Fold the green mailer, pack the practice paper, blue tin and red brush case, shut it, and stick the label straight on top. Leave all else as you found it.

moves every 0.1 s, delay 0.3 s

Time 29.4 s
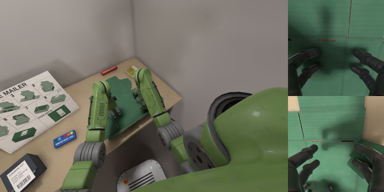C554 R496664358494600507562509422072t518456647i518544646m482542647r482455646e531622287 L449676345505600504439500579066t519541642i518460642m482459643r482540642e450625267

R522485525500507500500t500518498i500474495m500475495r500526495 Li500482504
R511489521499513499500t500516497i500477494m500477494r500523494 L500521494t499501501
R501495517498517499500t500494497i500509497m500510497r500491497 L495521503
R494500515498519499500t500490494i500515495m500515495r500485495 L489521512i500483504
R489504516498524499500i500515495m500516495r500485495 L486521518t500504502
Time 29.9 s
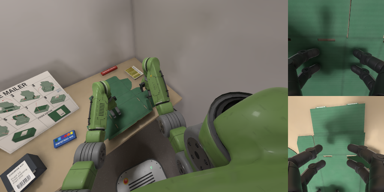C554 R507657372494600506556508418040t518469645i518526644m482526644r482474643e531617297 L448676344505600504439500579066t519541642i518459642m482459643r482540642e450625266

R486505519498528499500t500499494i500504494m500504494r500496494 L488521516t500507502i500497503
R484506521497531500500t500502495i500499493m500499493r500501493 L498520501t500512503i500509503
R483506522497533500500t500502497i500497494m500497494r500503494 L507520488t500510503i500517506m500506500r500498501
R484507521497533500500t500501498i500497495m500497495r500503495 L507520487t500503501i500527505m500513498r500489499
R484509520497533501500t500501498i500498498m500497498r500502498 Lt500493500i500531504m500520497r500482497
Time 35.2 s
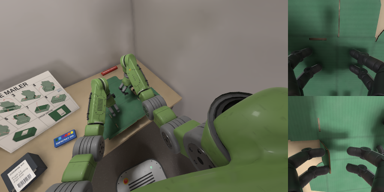C553 R473665378491599493422489438039t518472630i518528630m482527630r482475628e514616317 L446676350506600502439502579073t518533641i518445643m482463643r482537643e448622273

R498506499499500501500 Lm500499500
R514489513502500498500r500499500
R526475520503500496500t500499500i500502500m500502500r500498500
R529469520503500496500r500499499
R535473513502500497500r500501499 Li500507504
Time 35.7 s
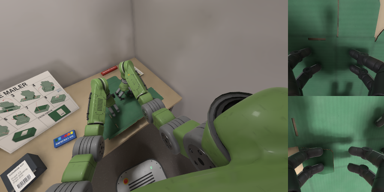C554 R467671373486598488423481439045t518469630i518530631m482530631r482467632e513619315 L446676349506600502439502579073t518532640i518443643m482461643r482538642e448622272

R544482505i500499500 Lr500503500
R552492500i500499500r500502500
R555499499m500499500
R556504499i500498499m500498499r500503499
R556507500t500503500i500494498m500494498r500506498
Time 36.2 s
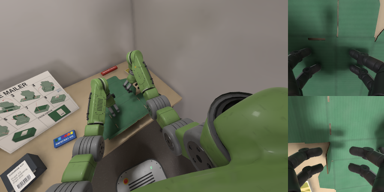C554 R484658380490599493422488438047t518468630i518532631m482532631r482467631e520615316 L446676349506600502439502579073t518532640i518443643m482461643r482538642e448622272

R553513506t500500501i500498500m500498500r500502500
R549521513t500503499i500495499m500495499r500504499
R537531515t500499500i500503501m500503501r500498501e515504506
R522540511e509509503 Le501511487
R510534506500500499500
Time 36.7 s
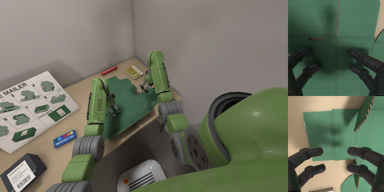C554 R513660381490599493422488438042t518470631i518528629m482528629r482472630e533618313 L446676349506600502439502580073t518532640i518443643m482461643r482540642e448622272

R503517502
hold
hold
R499502501 Lt500504502i500512504m500504500r500495500
Lt500501501i500517504m500509499r500491499
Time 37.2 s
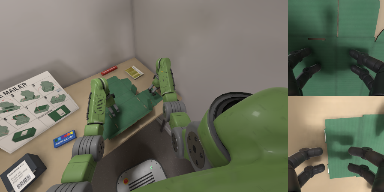C554 R524674385490599492422487438045t518469631i518530630m482531630r482470631e537621315 L446676349506600502439502580074t518532640i518443643m482461643r482540642e448621272

R499508502 Lr500491499
R499517502 Li500518504
R497518500
R494509497
R491503494
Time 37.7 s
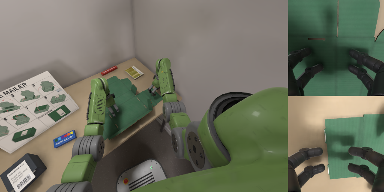C554 R524675385491599492422488438045t518469631i518530630m482531630r482470631e537621314 L446676349506600502439502580073t519532641i518443643m482467642r482533642e448621272

R491503493
R493501495 Lt500502502i500516504m500499500r500501501
R494499497t500501501i500499500m500499500 Lt500503502i500515504m500498500r500502501
R495496497t500505499i500495499m500495499r500507498 Li500514504m500497500
R496493498t500507499i500494499m500494499r500509498 Lr500502500
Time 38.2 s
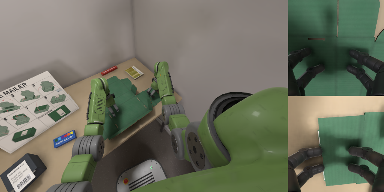C554 R522679384491599493422489438047t518467631i518530630m482531630r482468631e536624312 L446676349506600502439503580074t519533640i518443643m482469642r482531641e448621272

R495491498t500507498r500509497
R494489497i500497499m500497499r500509497
R492487495t500507498i500498499m500498499r500510497 Li500514504
R490486494t500505499i500500499m500501500r500507498 Lt500504501
R487485491i500502501m500502501r500506499
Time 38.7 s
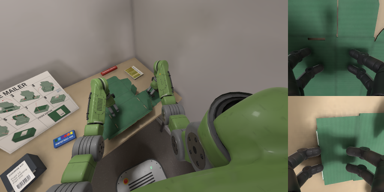C554 R521676383491599493422489438044t518466632i518526630m482526629r482467631e536623312 L445676349506600502440502580074t519532641i518443643m482467642r482533642e448621272

R485486489t500503499i500503501m500503501r500504499
R483488488498499502500i500504501m500503501
R482492488497499504500t500503500m500503501r500503500
R482495488495500506500
R482498487493500507500t500504500m500501500r500505500
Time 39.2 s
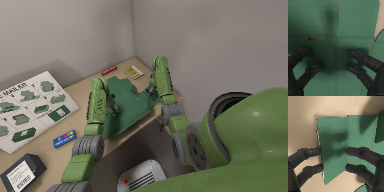C554 R518667381492599494422489438043t518466631i518526629m482526630r482467631e534620310 L445676349506600501440503580074t519533640i518443643m482466642r482534642e448621272

R483503488492500508500i500499500m500498500r500506500 Lt500504502i500511504m500498500r500502500
R485509490493500508500t500503500i500498500m500497499r500505500 Lt500505502i500510504m500497501r500503500
R490515495494500506500t500501501i500499500m500498499r500502501e502503500 Li500509504m500496501r500504501
R496522499495499504500m500500499r500498502e502503502 Lt500506502i500508504
R501529504t500496504i500501500m500502500 Li500507503m500497500r500503500
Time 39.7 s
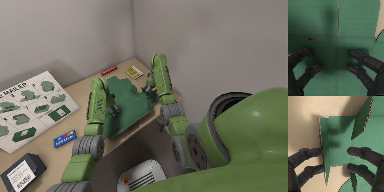C553 R511661375483598488424479439042t518470629i518528630m482529630r482472628e534618310 L446676349506600502440503580074t519533640i518444643m482466642r482534642e448621273

R505530508498500502500t500497502i500504501m500504501r500491505 Li500506504
R503525507t500498501r500494503 Lm500498500
R498523502 Li500507504r500502500
R495511499501500499500i500501500 Lt500504502i500513504m500504500r500496500
R495496499503500497500r500501500 Lt500502501i500517504m500507499r500493499
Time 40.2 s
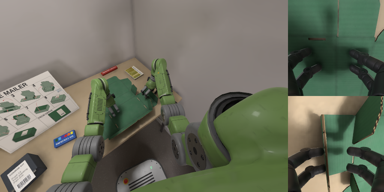C554 R510671374478596482425471440041t518471630i518528630m482528630r482472629e535621311 L446676349506600502439502580074t519533641i518443643m482462642r482538642e448621272

R492482498504500495500r500502499 Lm500508499r500492499
R488473495504500494500 Li500518504
R483470491504500494500
R478472487504500495500t500500501i500502501m500502501r500500499 Li500517504
R474476484504500495500r500499500e488489485 Le501515486
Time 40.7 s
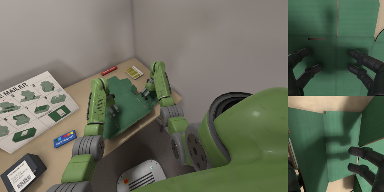C554 R509673374481597485424475439046t518468631i518530630m482530630r482468632e534623309 L446676349506600502440502580073t519532641i518443643m482467642r482533642e448621272

R471480480504500494500r500499500 Li500516504m500499500r500501501
R468486478503499494500t500499503i500503504m500503504r500497504 Lt500502501
R467492476503499494500i500501501m500502501r500499501 Lt500503502i500515504m500498501r500502501
R466499476503500495500t500497506i500504506m500504506r500496506 Li500514504m500498500r500502500
R467505476503500495500t500497504i500502502m500502502r500499502 Lm500498500
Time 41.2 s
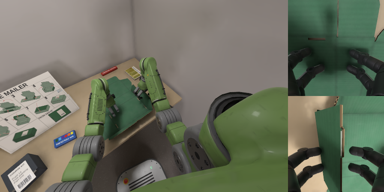C554 R498660367491599494422489438050t518466632i518532631m482532631r482468631e528619302 L446677349506600501439503580074t519533640i518443643m482469642r482531641e448622272

R485503490502500497500t500496504i500503504m500503504r500497504
R514495512t500500499i500501500m500500501r500500501
R534486529t500501500i500504505m500503505r500497505 L500510496
R540481534t500503498i500501502m500501502r500499502 L500492496
R532473526t500498504i500504506m500505506r500496506 L500476488504499502500t500503501m500499500r500501500
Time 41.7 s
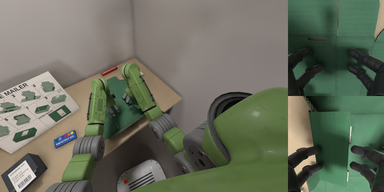C553 R485658356500600501422500437059t518461638i518536636m482536636r482464636e523620295 L446677349506600502439502580074t519533641i518443643m482467642r482533642e448622273

R519461513500498499500t500495508i500504506m500505506r500496506 L500463475504499503500t500504501i500507499m500496501r500504501
R505462499501493499500 L500463460503499504500t500507503i500502499m500492503r500508503
R495475491501487500500 L500467453503499505500t500505502i500501497m500493502r500508502
R490490489500483500500r500500501 L501473451501499505500t500505504i500498501m500493504r500507504
R489498491500481499500t500497500i500499499m500499499r500501499 L502478451500499505500t500502502r500504502
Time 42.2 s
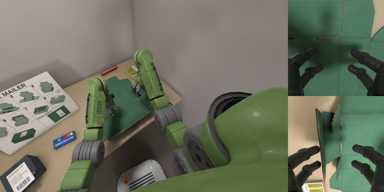C554 R500646367500600499423499436065t518460641i518542643m482542643r482458643e527609299 L446668342504600504439499579065t519537643i518457647m482465642r482535642e450623263

R487503491500477500500t500495501i500499499 L504485450
R486506488500472500500t500501499m500498498 L508492448499500502500
R485507485500469500500t500505500i500496500m500496500r500504500 L510501449
R484508484501467500500t500510499i500491500m500491500r500509500 L510510451
R485511486500466500500t500502500i500498500m500498500r500502500e498499490 L508523464
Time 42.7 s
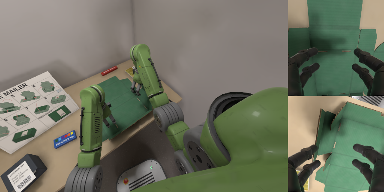C554 R496640364500600500447500415071t518455646i518543645m482543645r482458645e526603298 L447655318496600508438491578073t519544647i518455646m482456647r482544646e452623242

R487515488500466500500t500503500i500494499m500494499r500506499e498505492 L504536481e499506475
R489521491500467500500t500506499i500491498m500491498r500509498 L502532495e500500486
R492528494500467501500t500508499i500489498m500489498r500511498 L502516499
R495535495500467501500i500492498m500492498r500508498 L501504499
R497538496500467501500t500493498i500511500m500511500r500489500
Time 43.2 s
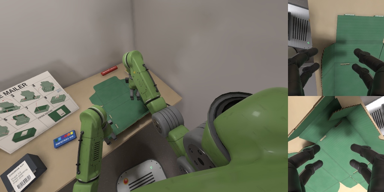C554 R488645358500600500504500400061t518461645i518537644m482537644r482463644e525604294 L451663299495600508438491578073t519544647i518456647m482456647r482544646e453627222

R499542496501474500500
R499544498501485500500t500492499
R500541499501493500500
R500533499
R500525499
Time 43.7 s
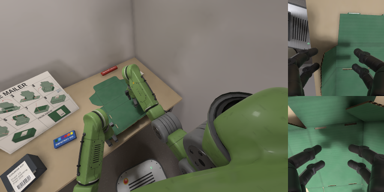C554 R485663355500600499558499418058t518462643i518536643m482536643r482464643e525612290 L452667298495600507438491578073t519544647i518456647m482456647r482544646e453626220

R500520499
R502520498
R502520497499501500500i500498501m500498501r500498501
Ri500497502m500498502
Rr500498501
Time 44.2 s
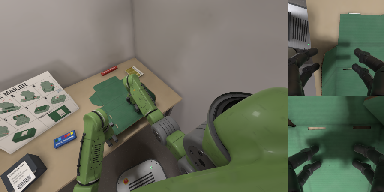C554 R484677356500600501563501422068t518459643i518543642m482543642r482460642e525619291 L452667299495600507438491578073t519544647i518456647m482456647r482544646e453627221

Rm500497502
Ri500496502
Rm500496503r500497502
Ri500496503r500496502 L499501504
Ri500495503
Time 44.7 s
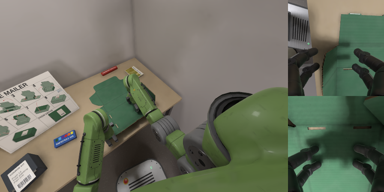C553 R484677357500600501563500422068t518459643i518543642m482543641r482460642e524619292 L451667299495600508438491578073t519544647i518456647m482456647r482544646e453627222

Rm500496503
Rr500496502
Ri500495502
L498503504
Rm500496502 L492509512499500500500
Ri500495502r500495502 L486514521
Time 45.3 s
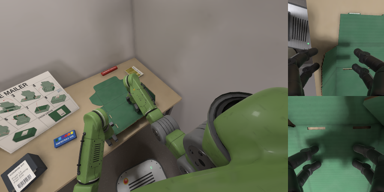C553 R484676357500600500563500422068t518459643i518542643m482542643r482460642e524618292 L451667300495600508438491578073t519544647i518456647m482456647r482544646e453627222

Ri500495502m500496502 L484506524
Rt500501500 L485495522
Ri500494502 L489489523500500501500
L493488526
Rr500495502 L499489529m500503499
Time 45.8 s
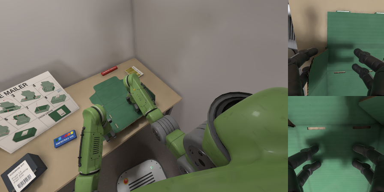C553 R484676357500600500563500422067t518459643i518542643m482542643r482460643e524618292 L446669307495600507438492578073t519544647i518456647m482455647r482544646e452628228

L506490531
Rm500496502 L514494530m500504499
Rr500494502 L521498526
Rm500495502 L527503518
L525506510
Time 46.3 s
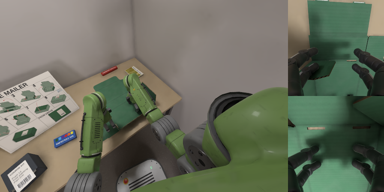C553 R484676357500600500563500422067t518459643i518542643m482542643r482459643e524618292 L446664320494600506438491578073t519544647i518456647m482455646r482544646e452624242

Ri500493501 L501500501
L473492495t500498497i500503497m500501498r500498497
L460485486t500496500i500506500m500505500r500494500
L461484481500499499500t500491499i500513499m500512498r500486498
Rt500499500r500493502 L469487487499492499500t500483497i500524496m500523494r500476495
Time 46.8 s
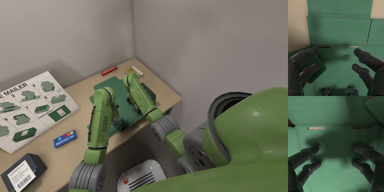C553 R484676357500600499563500422066t518459643i518542643m482541643r482459643e524618292 L452663325494600507438491578072t519544647i518456647m482458646r482544646e454623248

L478493498498485499500t500483495i500525494m500524493r500475493
L484498506498482499500t500504495i500494494m500493495r500507495
Rm500496501 L489502509498481499500t500509494i500486495m500487495r500514495
L491503511499480498500t500510495i500484495m500485496r500515496
L492504512499478498500t500502496i500495494m500496494r500504494
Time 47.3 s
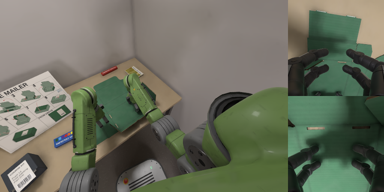C553 R484676357500600500563500422067t518459643i518541643m482541643r482459643e524619293 L437656319495600506427493568029t519525642i518481642m482481640r482519640e450620244

L491505515499473498500t500500497i500501494r500500495e495497516
L489507517498468497500t500499498i500503494m500502495r500498495e494496518
L488508519499466496500t500499498m500502497r500498497
L487509519500466496500t500498497i500502498m500502498r500498498
L486510519500466496500t500497496
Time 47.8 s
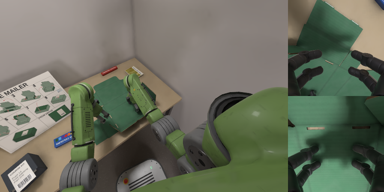C553 R484677357500600500563500422067t518458643i518541643m482541643r482459643e524619292 L432658324497600502405497532053t518535635i518467633m482467633r482533633e447620251

L486513518501466495500t500496498i500502500m500502500
L486515519502466494500t500496500i500507498m500507498r500494498
L486519518502467494500t500499500i500501500m500501500r500499500
L487527515502473495500t500499499i500503499m500503499r500496499
L491534511502480496500t500500499i500497501m500497501r500502501
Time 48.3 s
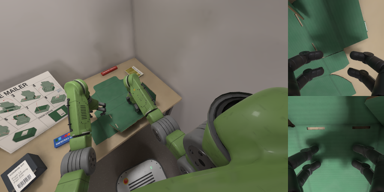C553 R484676357500600500563500422067t518458643i518541643m482541643r482459643e524619292 L426663332505600502405505470046t518532631i518470631m482469631r482531631e442622260

Rr500493502 L495525507502489498500
hold
hold
Lr500501500
hold
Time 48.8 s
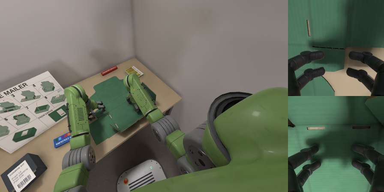C553 R484676357500600500563500422067t518458643i518542643m482541643r482459643e525619292 L421675338510599507423512438044t518530631i518471630m482471631r482529630e439629263

hold
L499502502
L499503502
Ri500493502m500496502
Rr500492502
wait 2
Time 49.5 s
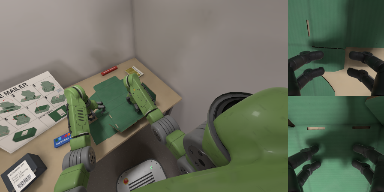C553 R484676357500600500563500422067t518458643i518542643m482541643r482459643e524619292 L421675338510599508422513438045t518530631i518470630m482470631r482530631e439629262

L499511503
L500520503
L503516505
L505506507
L507503507
L507502507
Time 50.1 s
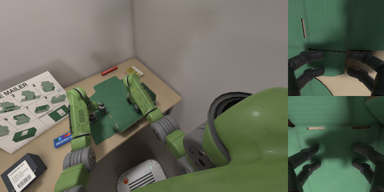C553 R484676357500600500563500422067t518458643i518542643m482541643r482459643e524618292 L422680338510599507422512438045t518530631i518470630m482470631r482530630e439630262

Ri500492501 L505500506
L504498505i500503499m500503499r500496499
Rm500496501 L503495504t500493498i500506498m500506498r500492498
L504492504t500493498
Rr500491502 L505489505
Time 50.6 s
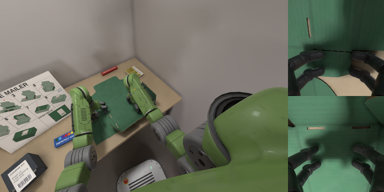C553 R485676357500600500563500422067t518458643i518541643m482541643r482459643e525619293 L424679340509599508422512438049t518535632i518470630m482470631r482534631e440630264

L506488506t500493498i500502500m500502500r500491498
L508486508t500494498i500500501m500500501r500493498
L511485509t500495499i500498501m500498501r500494499
L514486511i500497501m500497501r500495499
L516487513499500499500t500496499r500496499
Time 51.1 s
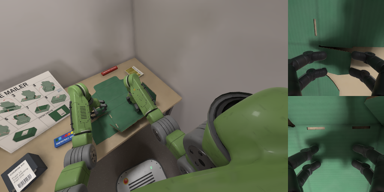C553 R485676357500600500563500422067t518458643i518541643m482541643r482459643e525619292 L425673341509599508422512438043t518535632i518476629m482476629r482534631e440628265

Ri500493501m500497502 L518492514i500497500m500497500
L518497514t500496500
L519502515i500498500r500496500
Rm500498502r500493502 L520507516t500495501r500495501
Rm500499502 L520513516t500495501i500501500m500501500r500495501
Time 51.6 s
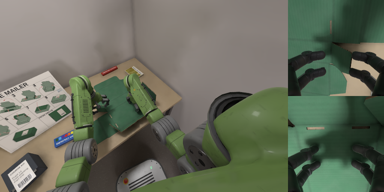C553 R485676357500600500563500422066t518458643i518541643m482540642r482458643e525619293 L430664346508599508422511438047t518535630i518473630m482473630r482534629e441624270

Ri500495501 L519519515i500502500m500502500
Rm500500502 L517522513500500497500i500501500m500501500r500501504
L515523512501500496500t500504505r500505505
Ri500495502m500500502r500494502 L514519513503500496500t500503503i500497501m500497501r500508505
L514511514504500496500t500502501r500505502
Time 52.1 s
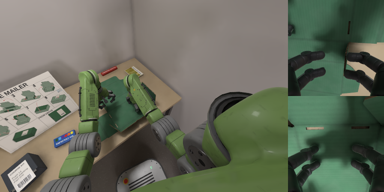C553 R484676357500600500563500422065t518458643i518540642m482540643r482457643e524619293 L439663353508599507422511438037t518525626i518473630m482473630r482522624e443621276

L514513513504500496500r500504502
Ri500494501r500493501 L510513510503500496500t500501500r500501500
L495500498500500499500
Rr500492501 L479483486498500503500t500502500i500498500m500498500r500500499
L473472479497500504500r500501500
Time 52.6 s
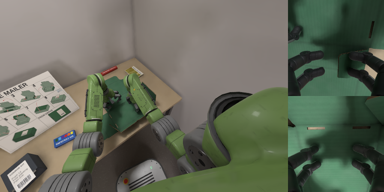C553 R484676357500600500563500422067t518458643i518542643m482541643r482459643e524619292 L447671358514598511423518439045t518531631i518470631m482470631r482532631e446623277

Rt500501500 L475470475496500504500m500498500
Rr500492502 L480477466
Ri500493502 L486486456t500500501i500501500m500501500r500499500
L488496449t500499500i500501500m500501500
L488501447t500498500
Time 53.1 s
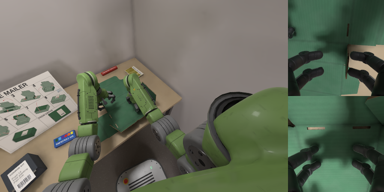C553 R484676357500600500563500422067t518459643i518542642m482542643r482459642e524618292 L438660348510599509422513438048t518532631i518468631m482468631r482532631e444623273

L486506447t500498499i500503499m500503499r500497499
L484509449t500499500i500501500m500501500r500499500
Rr500492502 L479516454t500499500i500503499m500503499r500497499
L475525461i500499500m500499500r500501500
Ri500493501r500492502 L479536474
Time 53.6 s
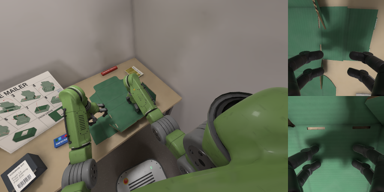C553 R484676357500600500563500422066t518459643i518542643m482541643r482459642e524618292 L431659321510599509422513438045t518531630i518470630m482470630r482530630e445627251

L487541487i500498501
Rr500492502 L494528496
hold
L499502502
hold
